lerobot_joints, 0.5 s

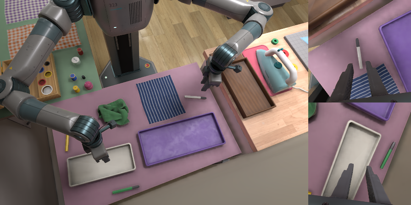R joints 83 46 -77 97 -105 89 -49, 697 -291 157, 25 0 -97, 96 14 25, 30. L joints 86 52 -78 117 -89 98 -48, 534 268 168, 0 0 -100, 92 -39 0, 30. Torso joints 680. Base. Camera 830 -166 1019, -32 18 -93, 35 94 6
{"right_j1.pos": 83.0, "right_j2.pos": 46.1, "right_j3.pos": -77.0, "right_j4.pos": 97.1, "right_j5.pos": -105.2, "right_j6.pos": 89.0, "right_j7.pos": -48.5, "right_grip.pos": 24, "left_j1.pos": 85.6, "left_j2.pos": 51.9, "left_j3.pos": -78.5, "left_j4.pos": 117.4, "left_j5.pos": -89.0, "left_j6.pos": 98.3, "left_j7.pos": -47.7, "left_grip.pos": 24, "t1.pos": 679.6, "forward.pos": 0.0, "left.pos": 0.0, "turn_left.pos": 0.0}

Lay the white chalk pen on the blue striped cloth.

{"right_j1.pos": 78.1, "right_j2.pos": 61.9, "right_j3.pos": -78.5, "right_j4.pos": 104.4, "right_j5.pos": -97.8, "right_j6.pos": 85.6, "right_j7.pos": -92.6, "right_grip.pos": 24, "left_j1.pos": 75.2, "left_j2.pos": 51.4, "left_j3.pos": -84.5, "left_j4.pos": 116.9, "left_j5.pos": -101.1, "left_j6.pos": 88.6, "left_j7.pos": -48.9, "left_grip.pos": 24, "t1.pos": 679.7, "forward.pos": -0.2, "left.pos": 0.2, "turn_left.pos": 0.0}
